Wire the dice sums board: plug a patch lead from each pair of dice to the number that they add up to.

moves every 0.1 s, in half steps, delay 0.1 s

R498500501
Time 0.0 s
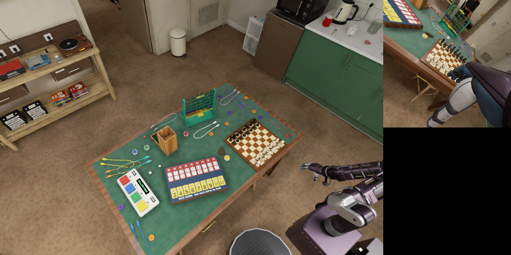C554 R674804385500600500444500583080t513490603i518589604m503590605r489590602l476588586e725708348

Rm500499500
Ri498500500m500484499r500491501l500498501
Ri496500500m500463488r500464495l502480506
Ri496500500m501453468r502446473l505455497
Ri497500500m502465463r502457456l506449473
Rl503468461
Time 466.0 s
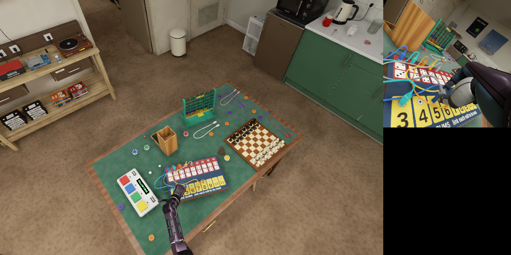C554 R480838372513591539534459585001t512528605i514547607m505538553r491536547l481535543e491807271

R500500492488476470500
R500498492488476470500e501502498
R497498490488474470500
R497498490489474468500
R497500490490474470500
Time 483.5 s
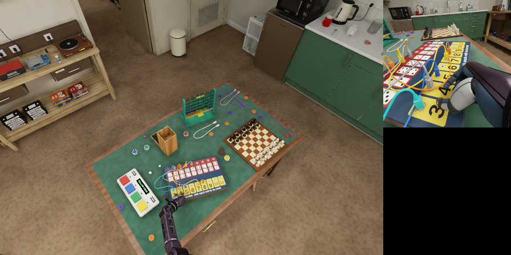C554 R478854369484572568597500522012t513522604i513557606m506537562r492534556l482533550e484801273

R502474499e502504493
R503468497e503506489
R507458496e500504485
R511452495e502506483
R511452495e504508484
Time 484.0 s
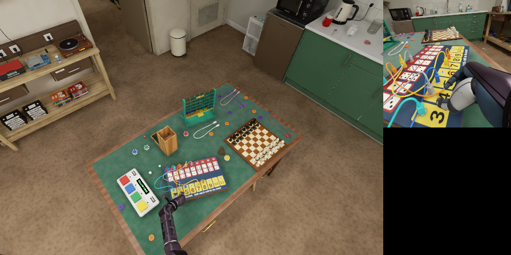C554 R479847368484572568598500522012t513522604i512556606m506537562r492534556l482533550e483802270

R509466495
hold
hold
hold
R500514508e515506519
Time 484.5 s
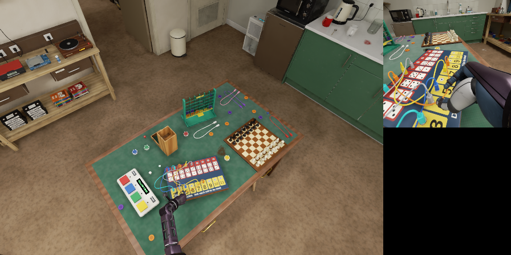C554 R481841368484572568598501522012t513522604i512556606m506537562r492534556l482533550e484803268

R501530518e528512536
R501542527
R501542527
R498534523
R497528519
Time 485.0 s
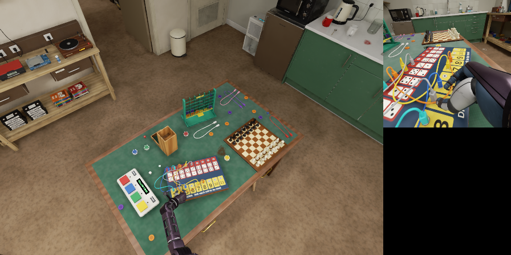C554 R481848372485572568598500522012t513522604i512556606m506537562r492534556l482533550e488804275

R494522516
R495520512500500500500
R497514503
R497510495
R492504486
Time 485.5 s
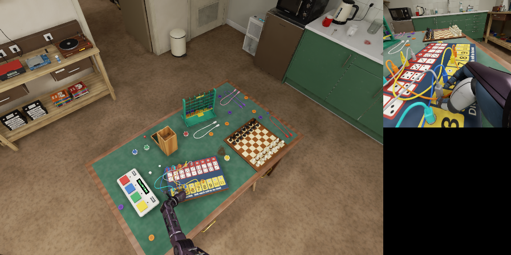C554 R480853376485572568598500522012t513522604i512556606m506537562r492534556l482533550e491802283

R489500482
R487498483
R486498485
R484498486
R483498484
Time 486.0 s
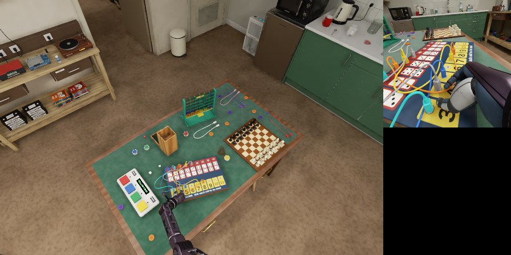C554 R477854373485572568598500522012t513522604i512556606m506537562r492534556l482533550e490803281

R483498482
R483498482
R488492487
R495484491
R503476495
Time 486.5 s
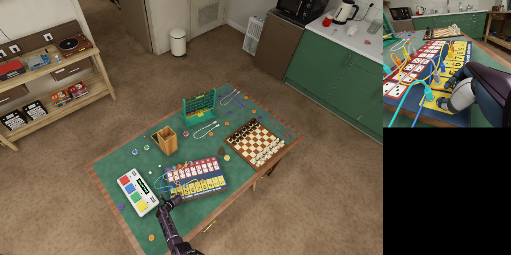C554 R473854370485572568598500522012t513522604i512557606m506537562r492534556l482533550e488802279

R507472496
R520466499
R531460498
R539458498
R536462496e511516478
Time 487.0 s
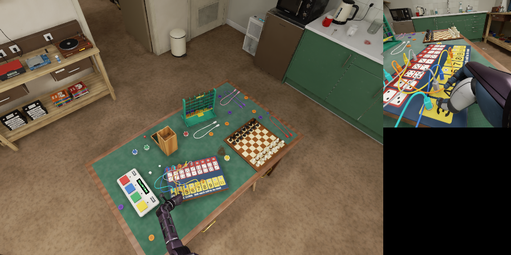C554 R476847370485572568598500522012t513522604i512556606m506537562r492534556l482533550e487804274

R524474498e514512490
hold
hold
hold
hold
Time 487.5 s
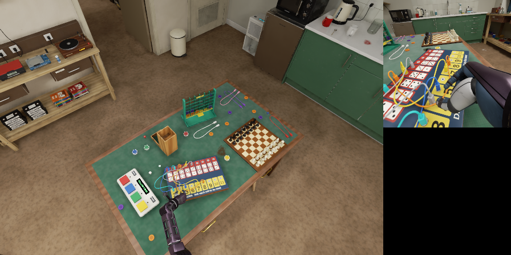C554 R481842369485572568598500522012t513522604i512556606m506537562r492534556l482533550e489806271

R499498513504502501500
R499500527507504502500
R497512536
R496524532
R495528526502500499500
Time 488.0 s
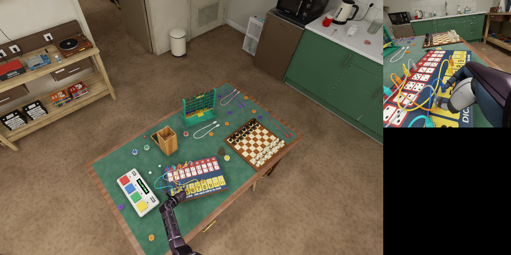C554 R480844375485570570598500520012t513522604i512556606m506537562r492534556l482533550e490804278

R496522518
R498512509
hold
hold
Rt500504501i501493500
hold
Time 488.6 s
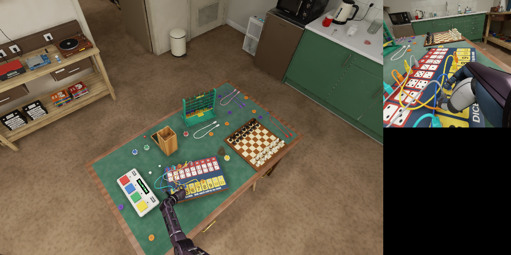C554 R479847378486569571598500520012t513522604i512556606m506537562r492534556l482533550e491803283

Rt500504500i501493499
Rt500506500i501493500
Rt500506500
Ri501494500
Rt500506500
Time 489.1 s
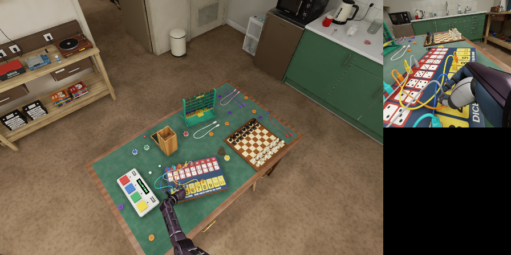C554 R479847378486569571598500520000t513529605i514547606m506537562r492534556l482533550e491803283

Rt500505498i501494498
Rt500510496i501489496m500500498r500500498l500500498
Rt501518493i503482492m500500497l501500498
Rr500500497
Rm500500497l501500498
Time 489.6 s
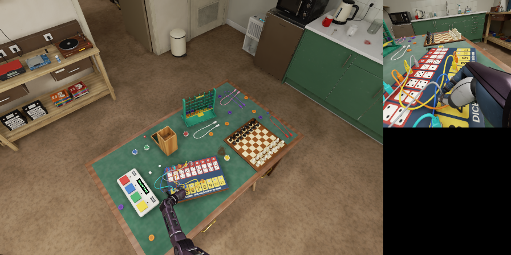C554 R480847378486569571598500520000t513529605i514542605m506537560r492534554l482533549e491803283

Ri503484493r500500498
Rm500500497r500500498l500500498
hold
Rm500500497r499500498l500500498
R500502500t502522491i504478489r499500498
R500508500t502523491i504477489m500500498r500500498l500500498
R499512498t502523490m500501498r500501498l500501498
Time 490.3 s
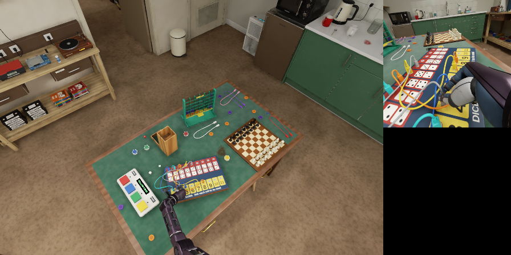C554 R479847378486569571598500520000t513530605i514543606m506537555r492534550l482533545e491803283

R499518498
R499522498
R500526500t500520492i503481491r500501499l500501499
R498526501t499514495i502487494m500500501l500501500
R498526501t498510497i501492497m500499502r500500501l500500501
